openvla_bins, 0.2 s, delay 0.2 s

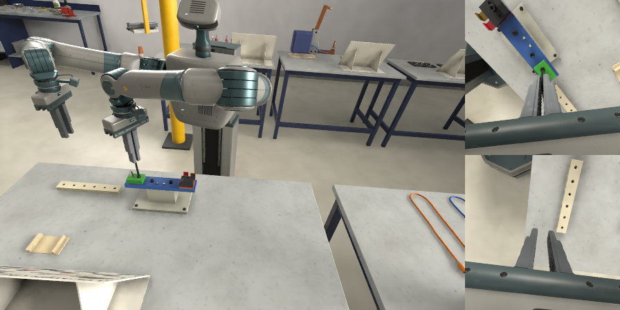R -614 -84 925, -6 80 59, -4 59 -81, 21. L -331 9 843, -6 80 59, -52 48 -70, 5. Base. Camera 724, 6 -80 -59

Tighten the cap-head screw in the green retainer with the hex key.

128 128 128 128 128 128 41 128 128 127 133 62 79 0 128 128 128
